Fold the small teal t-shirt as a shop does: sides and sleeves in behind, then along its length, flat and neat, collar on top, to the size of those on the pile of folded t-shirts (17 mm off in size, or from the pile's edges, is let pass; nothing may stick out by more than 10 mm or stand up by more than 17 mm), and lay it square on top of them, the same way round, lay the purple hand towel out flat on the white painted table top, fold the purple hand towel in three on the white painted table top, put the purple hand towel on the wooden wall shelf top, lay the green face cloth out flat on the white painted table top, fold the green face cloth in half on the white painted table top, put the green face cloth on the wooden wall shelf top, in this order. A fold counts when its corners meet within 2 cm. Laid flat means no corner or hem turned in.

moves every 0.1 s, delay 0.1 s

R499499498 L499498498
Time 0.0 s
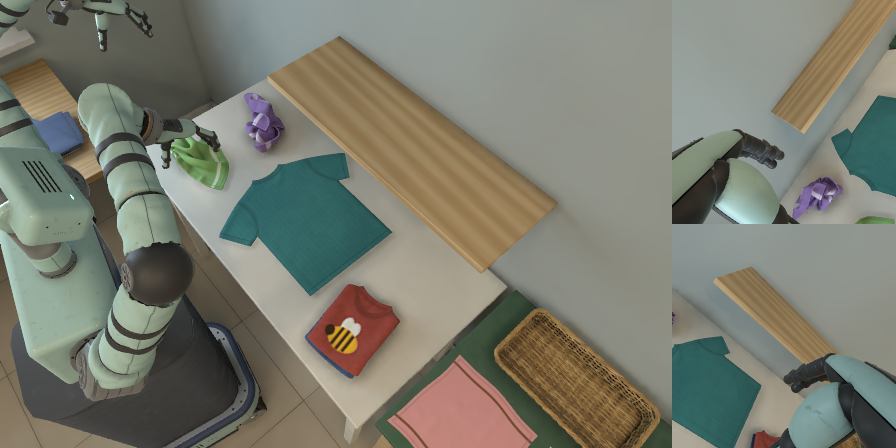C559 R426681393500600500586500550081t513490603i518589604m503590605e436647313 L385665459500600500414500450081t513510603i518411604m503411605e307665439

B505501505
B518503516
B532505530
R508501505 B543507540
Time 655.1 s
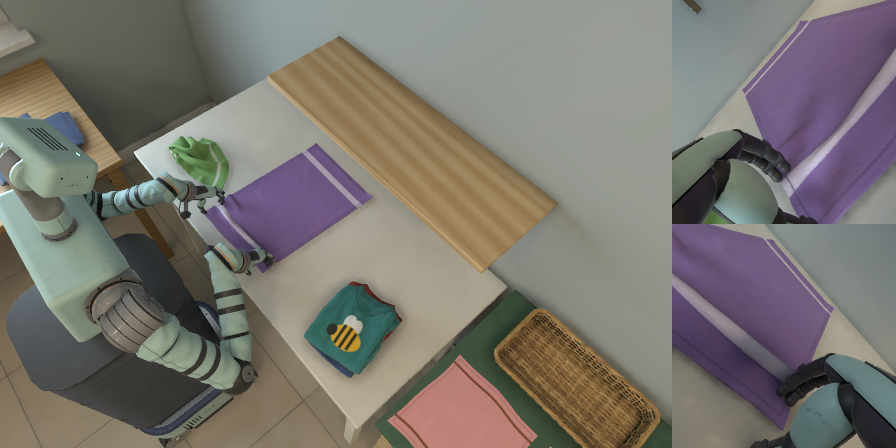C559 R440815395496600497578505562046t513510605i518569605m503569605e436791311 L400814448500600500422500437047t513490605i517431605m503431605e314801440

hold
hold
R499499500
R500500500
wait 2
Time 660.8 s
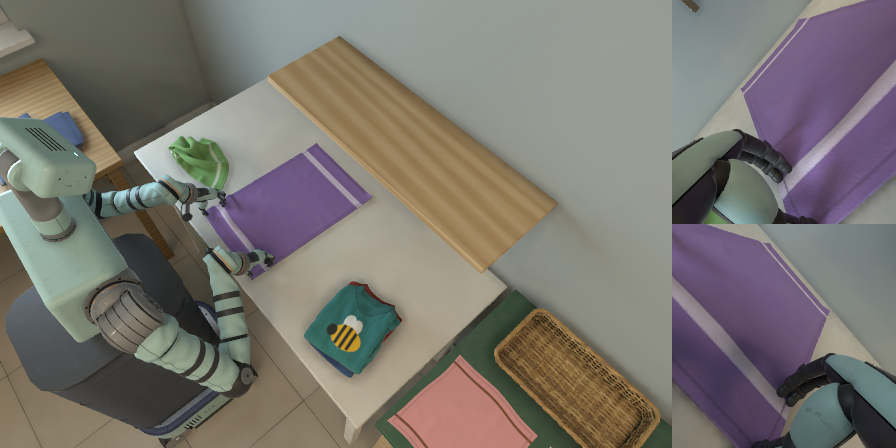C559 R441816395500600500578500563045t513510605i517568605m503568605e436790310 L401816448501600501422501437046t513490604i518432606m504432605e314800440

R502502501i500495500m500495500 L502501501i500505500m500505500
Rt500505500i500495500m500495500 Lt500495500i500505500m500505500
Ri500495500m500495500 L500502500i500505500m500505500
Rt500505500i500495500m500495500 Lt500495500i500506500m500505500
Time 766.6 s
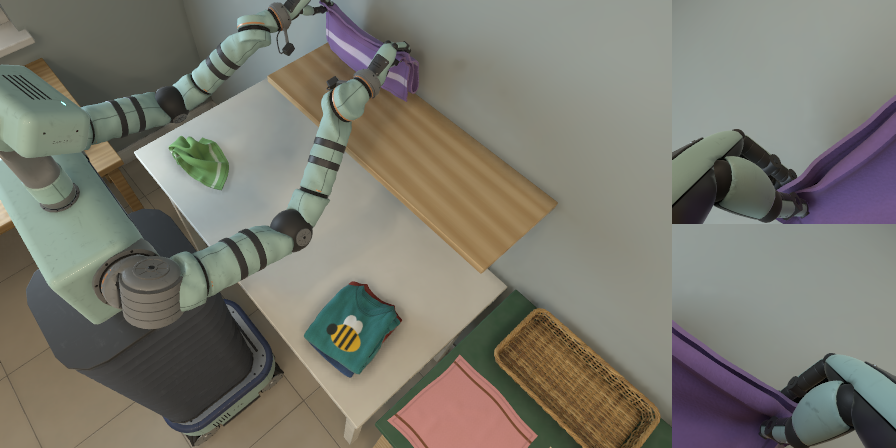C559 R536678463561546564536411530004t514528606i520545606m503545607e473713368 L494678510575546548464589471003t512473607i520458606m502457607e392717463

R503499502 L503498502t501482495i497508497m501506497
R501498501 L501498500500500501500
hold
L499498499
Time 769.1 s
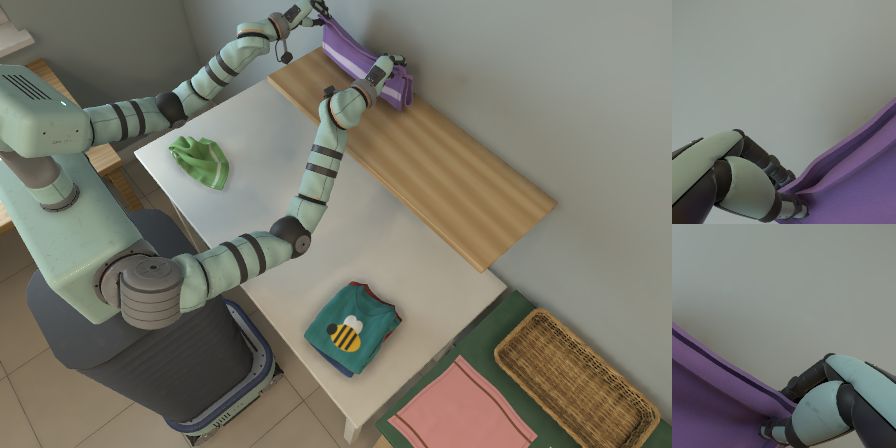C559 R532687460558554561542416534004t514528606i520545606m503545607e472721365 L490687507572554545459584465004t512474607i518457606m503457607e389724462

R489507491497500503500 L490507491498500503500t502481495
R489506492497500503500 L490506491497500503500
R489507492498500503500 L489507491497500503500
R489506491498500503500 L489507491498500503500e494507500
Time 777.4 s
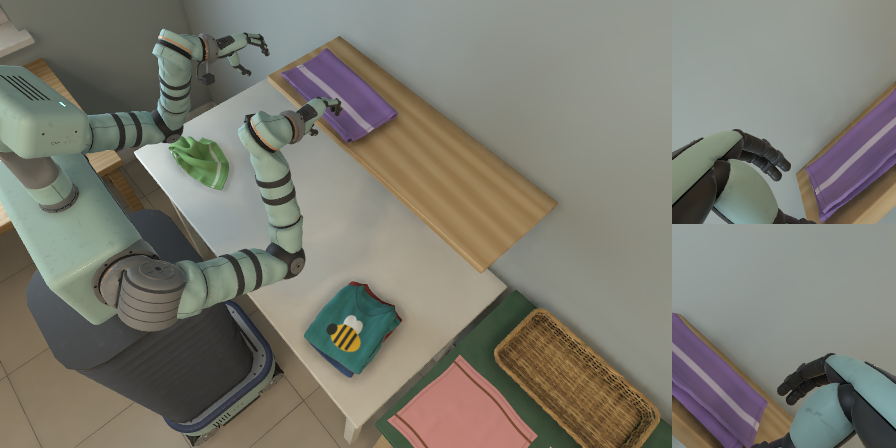C559 R491693426532586540566449555050t513508605i518571605m503571605e470730360 L450692474545586524433550445051t512492605i518429605m503429605e385732460

hold
hold
R501500502499500500500t500502500i500497500m500497500 L502500501499500501500t500498500i500503500m500503500
R505501505497501501500t500508500i500491500m500492500 L507501504499500502500t500492500i500509500m500508500
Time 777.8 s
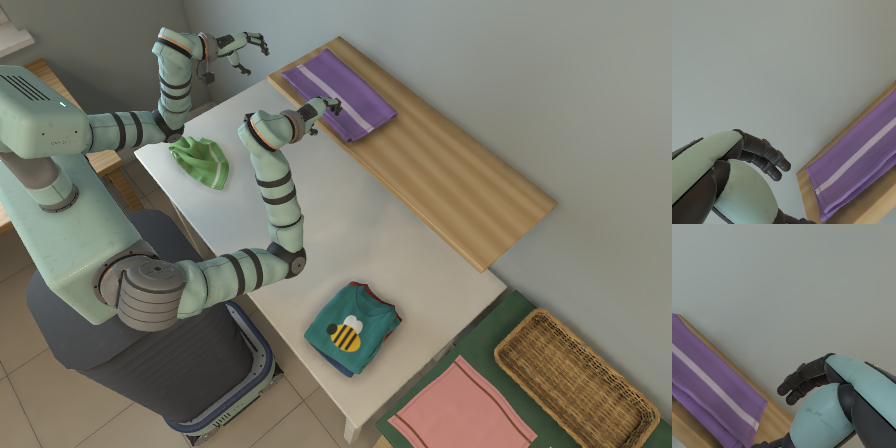C559 R491692426532586540567450555050t513508605i518570605m503571605e470730360 L450692474544586523433549445051t512492605i518429605m503429605e385732459

R508503508496501503500t500512500i500488500m500488500 L512503507499499504500t500488500i500513500m500512500
R510505510495501503500t500511500i500488500m500488500 L515505510498499505500t500489500i500512500m500512500
R512506510495501503500t500511500i500490500m500489500 L516507511498499506500t500489500i500510500m500511500
R512507510495501504500t500506500i500495500m500495500 L516508510498499506500t500494500i500505500m500505500
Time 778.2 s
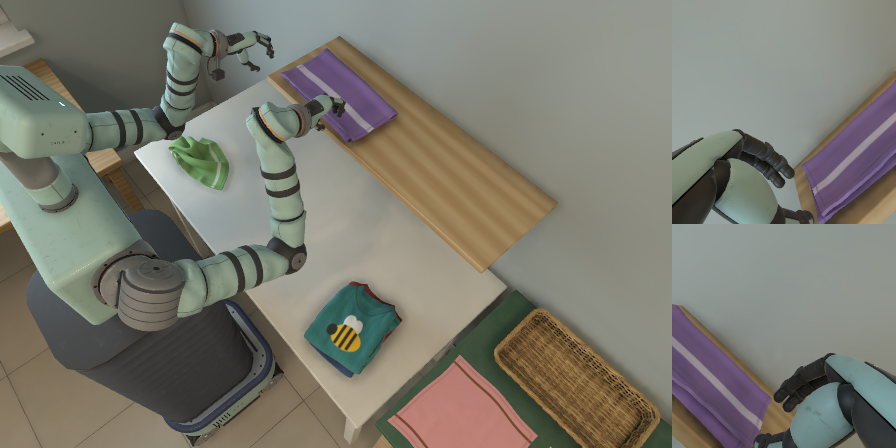C559 R495695430529590533569457557027t513519605i518558605m503558605e470727362 L456695478538590521430543443027t512481605i518442605m503442605e387729461

R511508510494501504500t500504500i500496500m500496500 L516508509497499506500t500496500i500504500m500504500
R511509510494501503500t500501500i500499500m500499500 L515509509497499506500t500500499i500501500m500501500
R511510510495501503500t500506498i500495499m500497499 L514510509498499505500t501495498i500504499m500503499
R511510510495501504500t500502500i500499500m500499500 L514511509498499505500t500498500i500501500m500501500
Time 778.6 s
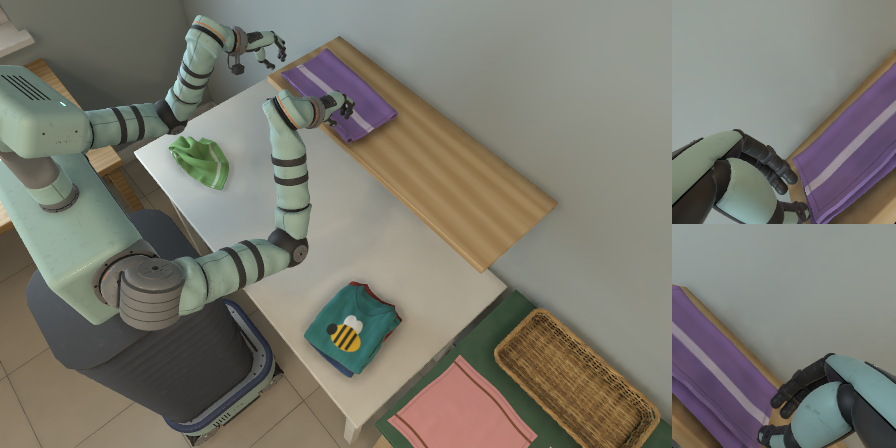C559 R501700435524594524573466560017t513524605i518553605m503553605e471723365 L463700483528594518427533440018t512477604i518447605m503446605e390725461

R511511509495500504500t500507498i500496499m500497499 L514512509497500506500t500496500i500502500m500501500
R510513509495500504500t500499500i500502500m500501500 L513513508497500506500t501492498i500505498m500503499
R509514508495501504500m500501500 L512513507498499505500t500500501i500499500m501500500
R508513507495501503500t500497501i500502501 L511513506498500505500t500502501
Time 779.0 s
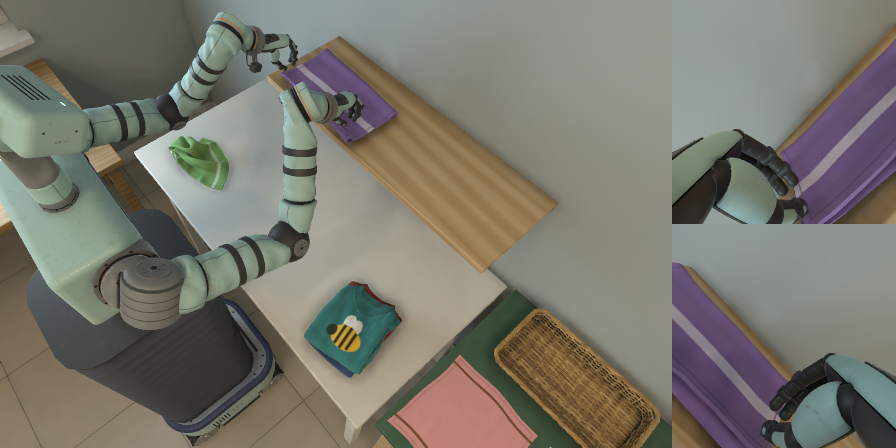C559 R506706440517597516575477562011t513528604i518551605m503552605e472720366 L469706487519597514425524438008t513470603i518451604m503449605e392721462

R506511505497500502500 L508510504498500504500
R504507503498500502500 L505507503499500503500m500499500
R502503501
L499500499500500500500
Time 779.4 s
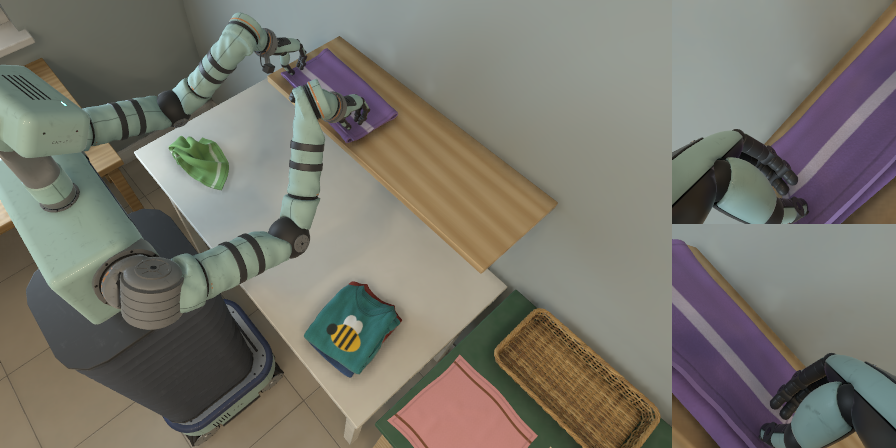C559 R509711442514599511576483562015t513526604i518552606m503553605e472719367 L473711489513598511424517438014t513474605i518448605m504447605e393719462

hold
hold
R499499499499500501500 L499499499499500501500
R499500499498500503500 L499500499498500502500
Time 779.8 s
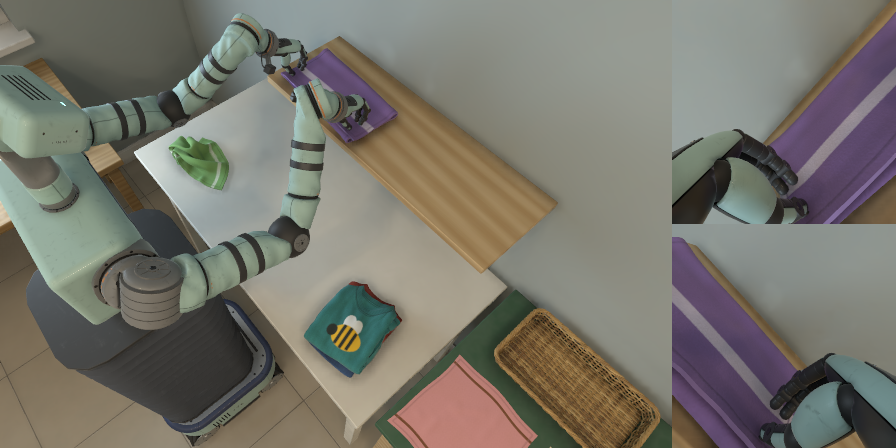C559 R509711442514599511576483562014t513526604i518552606m503553605e472719367 L472711489513599511424517438014t513474605i518448605m504447605e393719461

R499501499497499504500 L500501500497500504500
R499503499496499505500 L500502500496500505500
R499503499496500505500 L499502499496500505500
R499502500497500504500 L499502499496500504500
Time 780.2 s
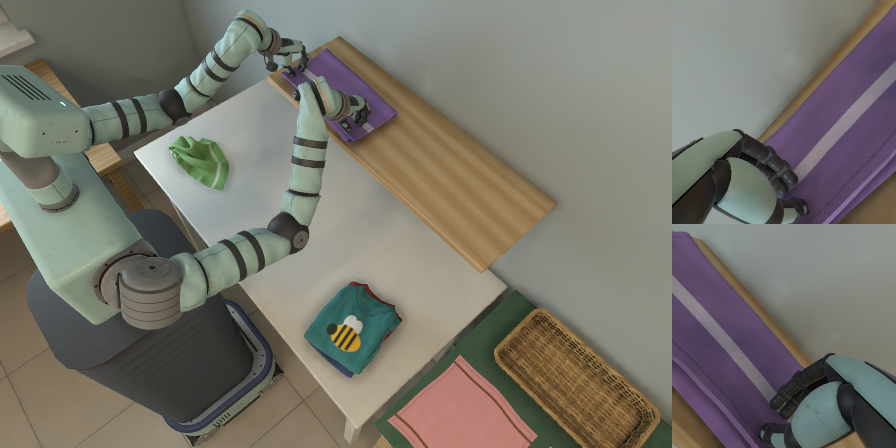C559 R509713442507600505577491564014t513526604i518552606m503553605e471717369 L473713489507600506423509437014t513474605i518447605m504447605e395717461

R499502499498500503500 L499502499497500503500
R499501499499500502500 L499501499
hold
hold
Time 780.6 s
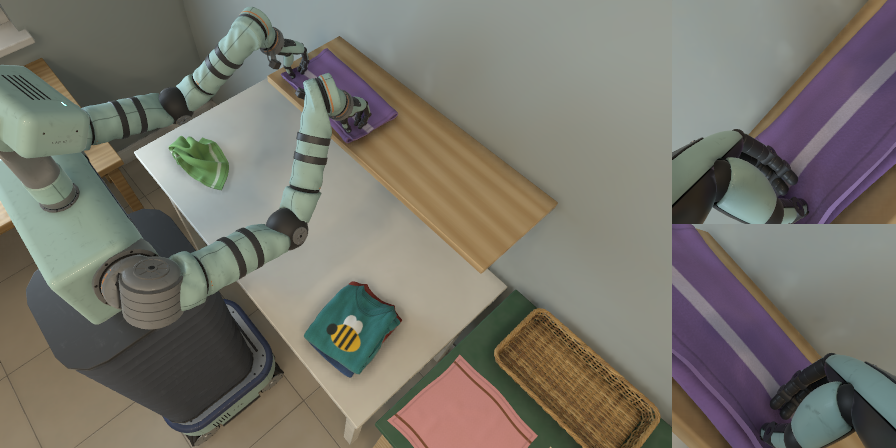C559 R509714442503600503577496564014t513526604i518552606m503553605e471716370 L473714489503600502423504437014t513474605i518447605m504447605e396716460

hold
Lm499500501
hold
L499500499
Rt499500500i500500499
Rm500500501 Lt500501500
hold
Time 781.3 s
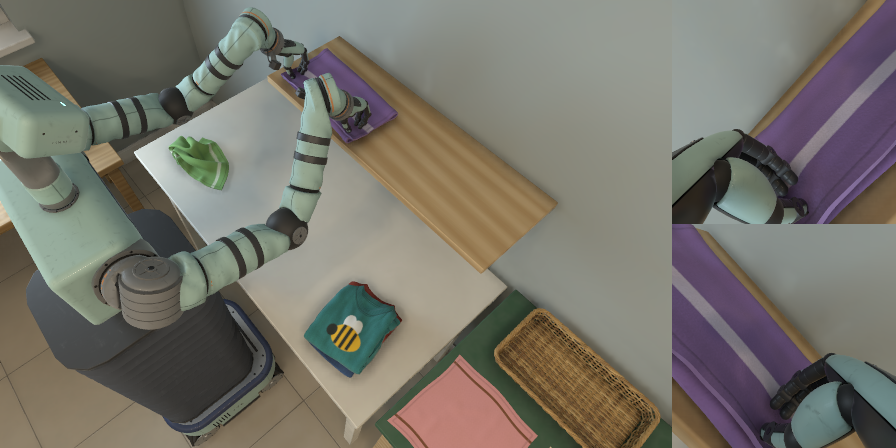C559 R509714442503600503577496564014t512526604i518552605m503553606e471716370 L473714489503600502423504437014t513474605i518447605m503447606e396716460

hold
R498499499 L498499500m501500500
R497499499i500500501 L498499501500500501500
R496500500499500500500m501500500 L497499501t500501500i500500501
R496500501t500499501 L496499502m500500499
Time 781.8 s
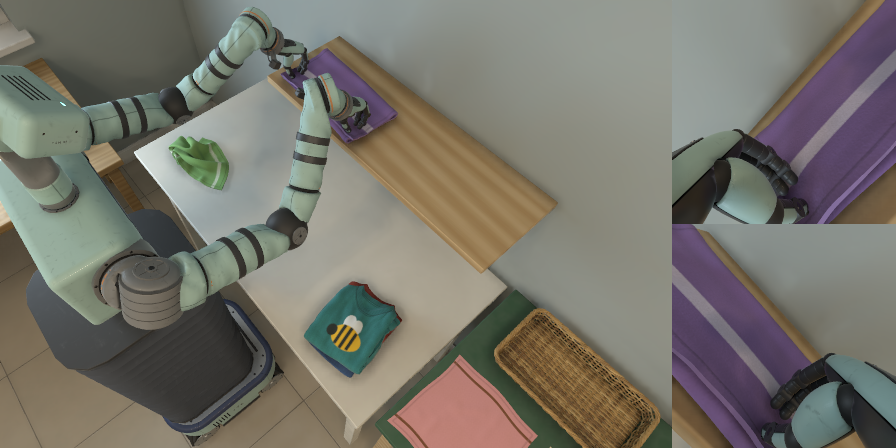C559 R508714442503600502577497564014t512527604i518553605m503553606e470716370 L472714489502600502423503437014t513474604i518447605m504447606e396715461

R496499501t501499501e503497498 L496499502
R496499501e505497496 L497499501
Re503498497 Lt499501500
Rt501498500
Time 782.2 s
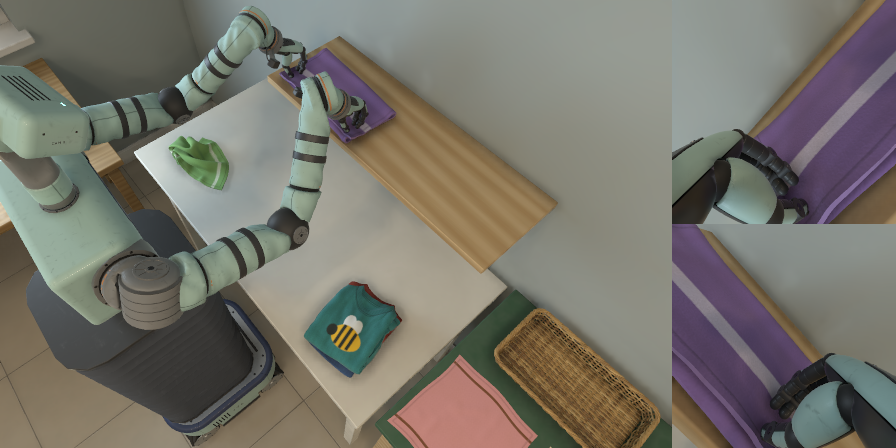C559 R507714442503600502577497564013t512527605i518552606m504553606e472715369 L472714490503600502423503437014t513474604i518448606m504447605e395716461

Rm499500500
Li500499499
Ri500500499m499500499 L498499500m499500501
R498496499501500499500
R498494499502500498500
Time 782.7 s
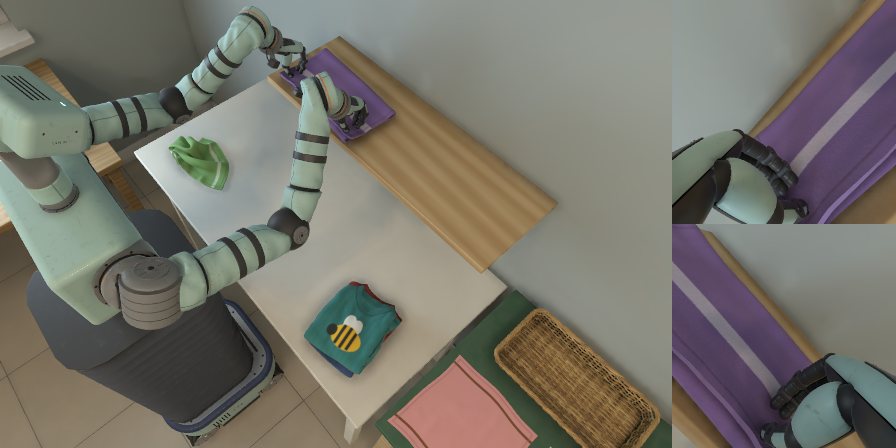C559 R507714442503600502577497564014t512526605i518552605m503552605e472715369 L471714490502600502423503437014t513474604i518448605m503447605e395716461

R498493499t501499500i500501500 Li499499500
R498493499501501499500
R498494499501501499500t500501500i500500501
Rm500500501 Li500499501m501500500
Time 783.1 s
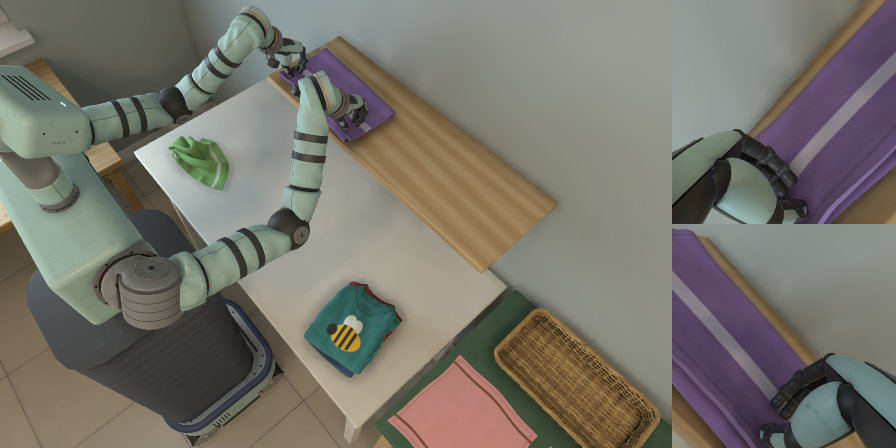C559 R507712442505600504577494563015t513525605i518553605m503553605e472715369 L471714490502600502423503437015t513474604i517447605m503447605e395716461

hold
R499499499 Li501500501
hold
hold
R498497498502499497500t500495500i500505500m500505500
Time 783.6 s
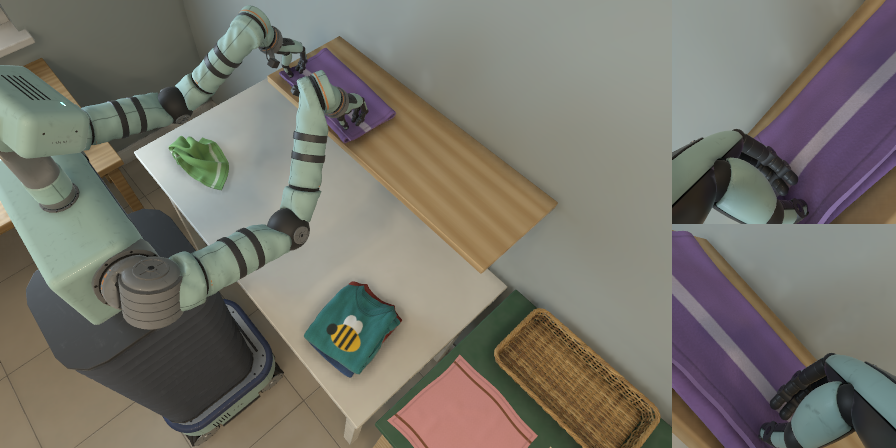C559 R507711442505600504577493563014t513526605i518552606m503553606e472715369 L471714490502600502423503437015t513474604i518447606m504447605e395716461

R498495497504499495500t500492500i500508500m500508500
R497495495506500493500
R496495494508500491500 Lt500501501
R496496494509500489500
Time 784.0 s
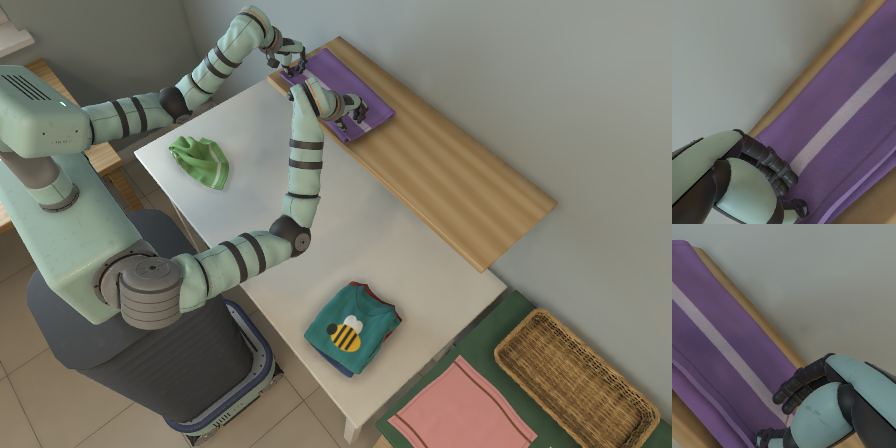C559 R506710441516598513575479562029t513519605i518560606m503560606e473720365 L471714490502600502423503437015t513474604i518447606m504447605e395716461

R496498494509500489500 Li500500499m499500500
R496500494509500489500
R496501495508500490500
R497501496506500492500
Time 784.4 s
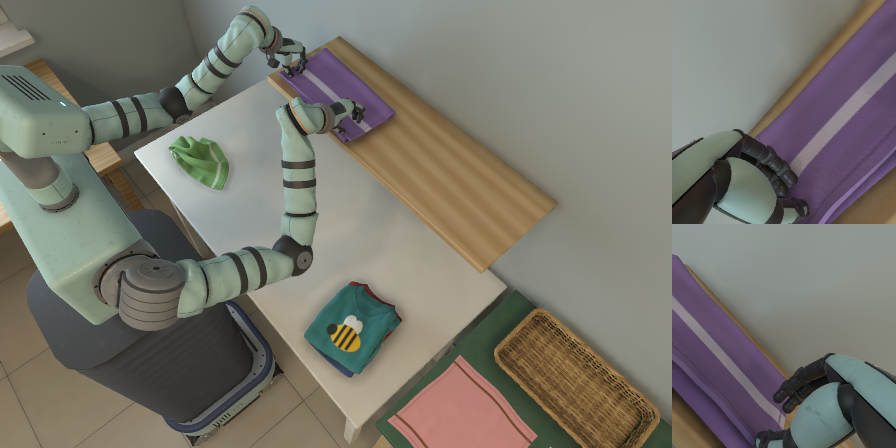C559 R506710439532591526570459558030t513518605i518560606m503561606e474727357 L471714490502600502423503437014t513474605i518447605m503448605e395716461

R497501498505500494500
hold
R499499499 Lt500501500
Lm501500500
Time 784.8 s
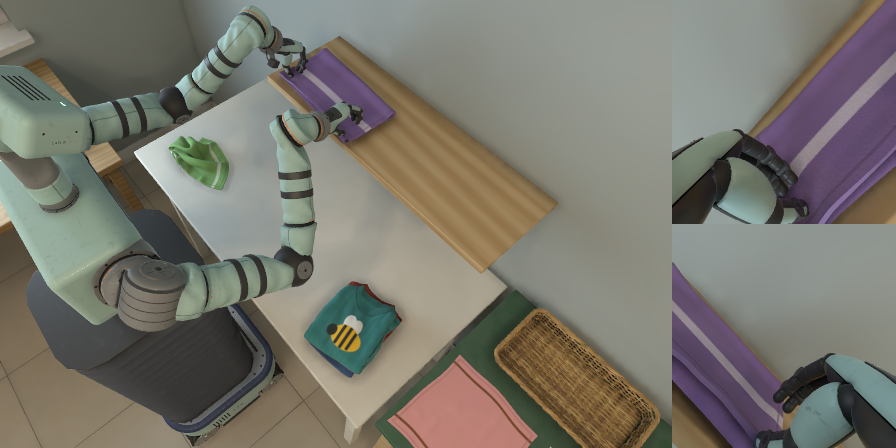C559 R505710439536588530568453556030t513518605i518560606m503561606e474729355 L471714490502600502423503437014t513474605i518447605m503448605e395716461

Li500500501
hold
Lt500500499
R499499500
Lm500499500
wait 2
R497494498 L499493499
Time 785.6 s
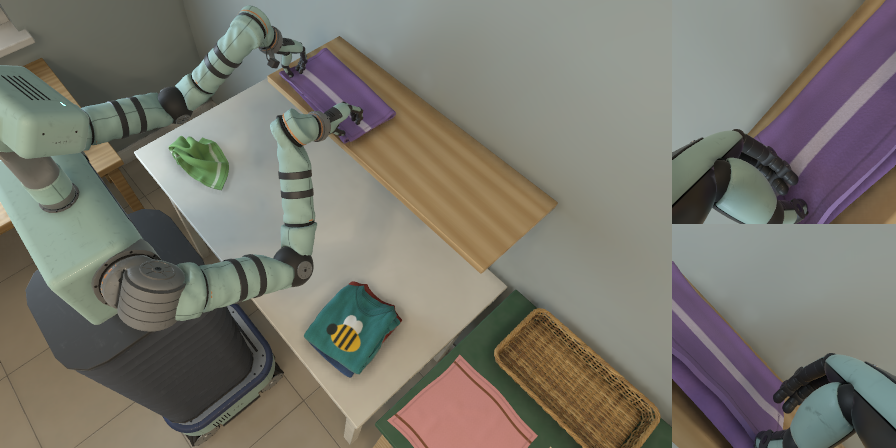C559 R505711439536588530568453556030t513518605i518560606m503561606e474729355 L471714490502600502423503437015t513474604i518447606m504447605e395716461

R495490496 L499487498501499498500t500501501m499500500
R493487492501499500500 L495482496503499494500t500500501
R492486488501499501500 L489479493505500491500
R492486484501499501500e503499496 L483480489507501489500e488515505
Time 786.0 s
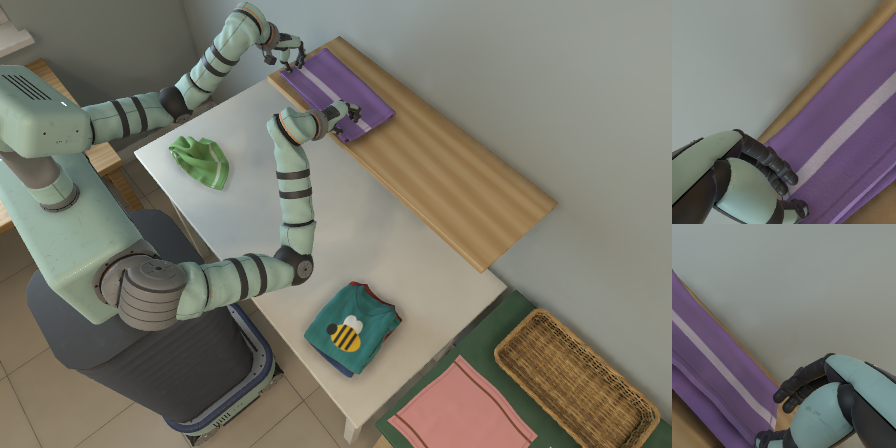C559 R503706436535588531568453556030t513518605i518560606m503561606e473729355 L470707489510599506424512436015t513474605i518447606m503447605e394717461

R492487482502499501500 L479482487507501488500
R492488481502499501500 L477485486506500489500m501500500
R491489480501499501500 L476488485506500490500
R490490480501499501500 L475491485505501491500
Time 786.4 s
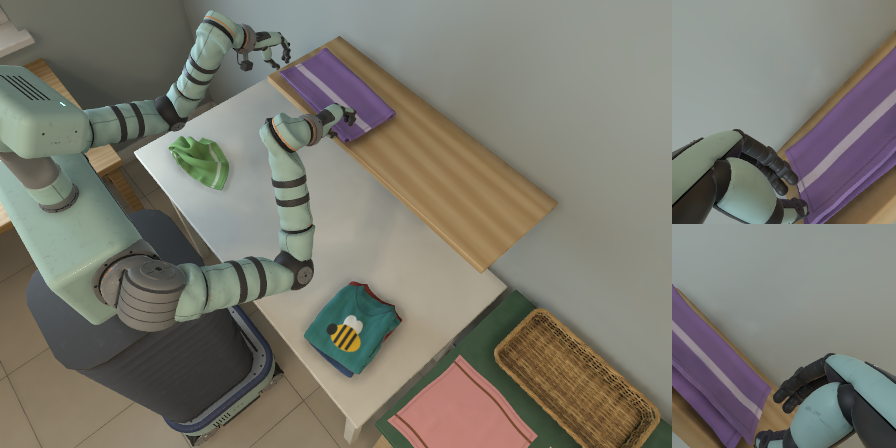C559 R500701428534588534567452556030t513518605i518560606m503561606e474731353 L461701483528595517427532439015t513474605i518447606m504447605e388726462

R490492481 L476493486505501492500
R491494484500500501500 L480495488504500494500
R493495488500500501500 L484496490502500495500
R496497493 L491498494
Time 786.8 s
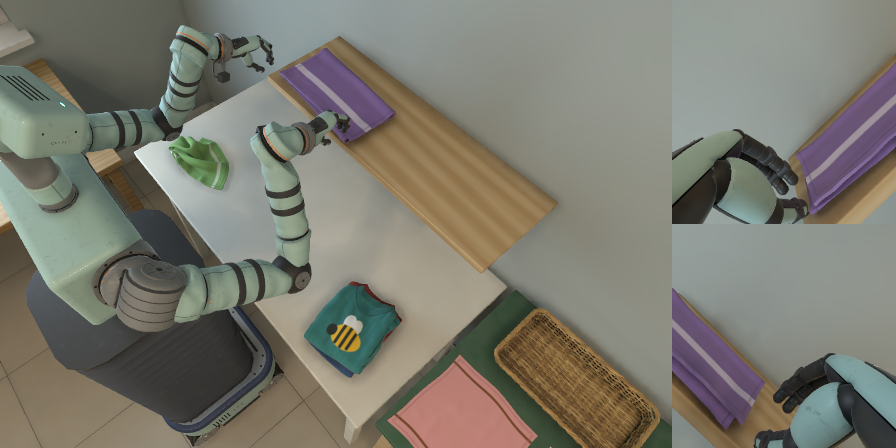C559 R496699421532588535568452556030t513518605i518560606m503561606e472733353 L453699479538590522431543442015t513474605i518447606m504447605e384733460

L497499498
hold
hold
R505498496500498500500
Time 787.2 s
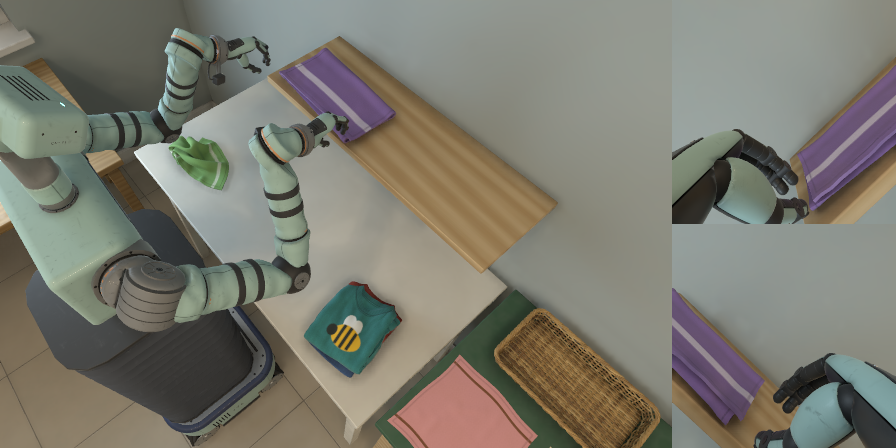C559 R496699421532588535568453556030t513518605i518560606m503561606e472733353 L452699478538590522431543442015t513474605i518447606m504447605e383733460

R513498491501497500500
R522499486501495500500 L499498498501500500500
R529500484501494499500
R533500484501493499500
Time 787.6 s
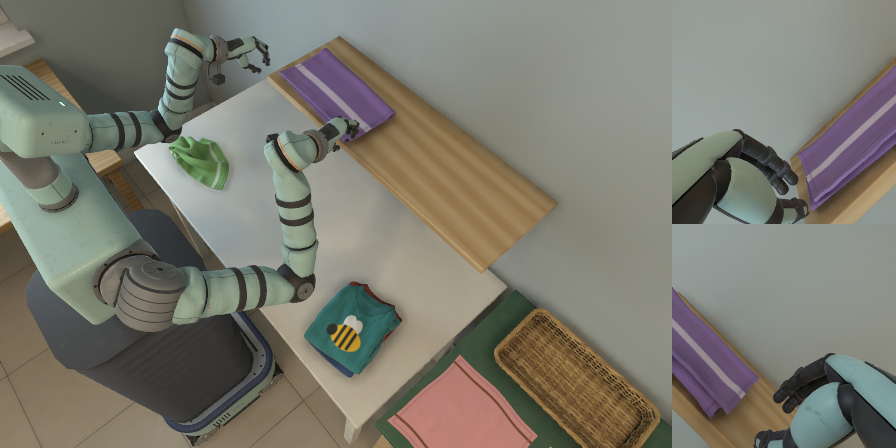C559 R505699416530587538563452561030t513518605i518560606m503561606e476733344 L452699478538590523431544442015t513474605i518447606m504447605e383733460

R534501485501493499500
R534501487501493499500
R533501489501493499500
R533502491502492499500
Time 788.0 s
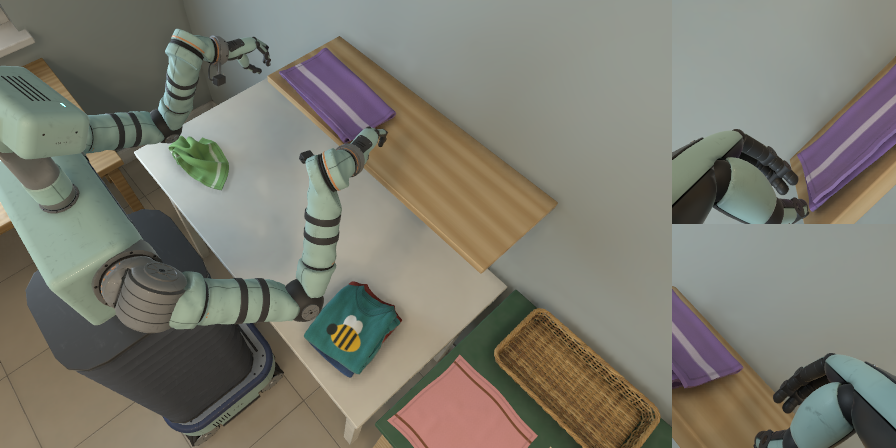C559 R521700411526587542556451567030t513518605i518560606m503561606e480731335 L452699478538590523431544442015t513474605i518447606m504447605e383733460

R534503493502491499500
R535504494501490499500
R535506496501490499500
R533508499502491499500
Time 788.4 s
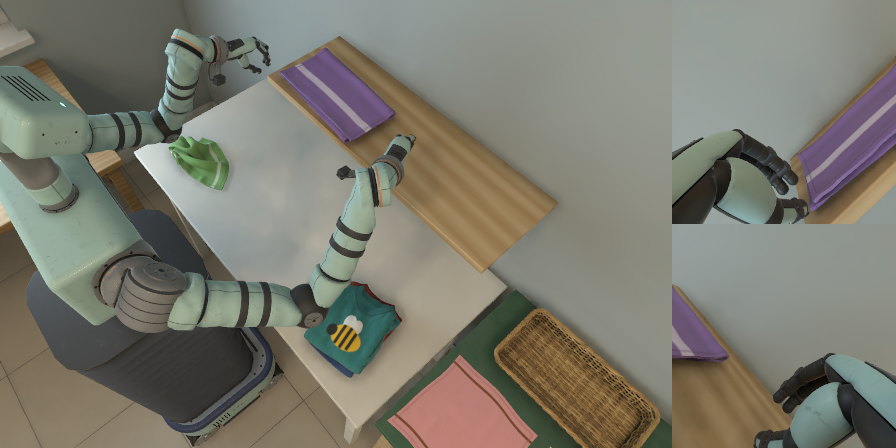C559 R537703409520586547545449574030t513518605i518560606m503561606e483727332 L452699478538590523431544442015t513474605i518447606m504447605e383733460

R531508500502492499500
R524506501501493499500
R516504502500495499500
R507501501500498499500
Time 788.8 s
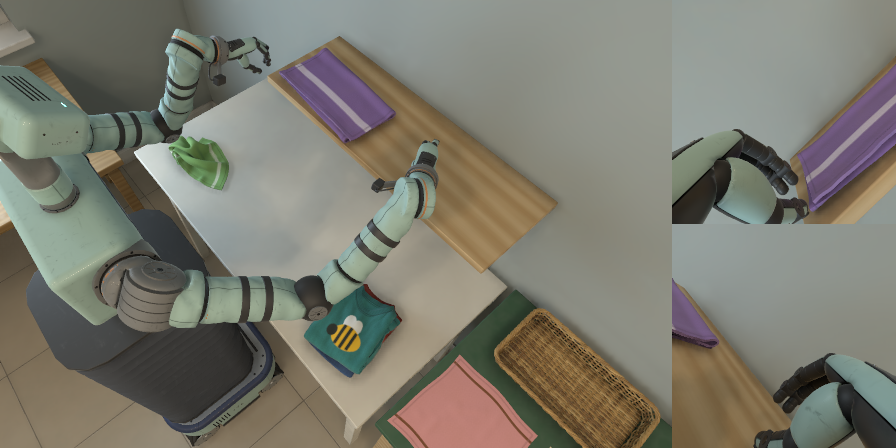C559 R549706409515585551536448577030t513518605i518560606m503561606e485721335 L452699478538590523431544442015t513474605i518447606m504447605e383733460

R501499500
R498498500500500499500
hold
hold
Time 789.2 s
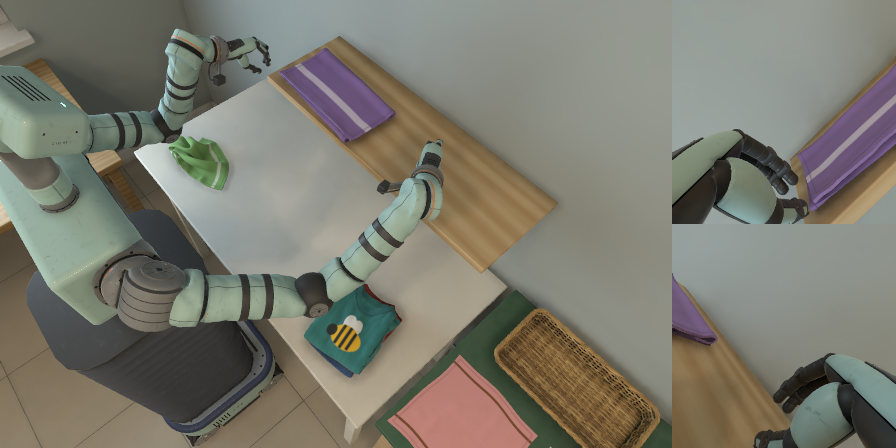C559 R549707409515585551535447577030t513518605i518560606m503561606e485721335 L452699478538590523431544442015t513474605i518447606m504447605e383733460

hold
B495504500
B486510500
B476517499
B468524499
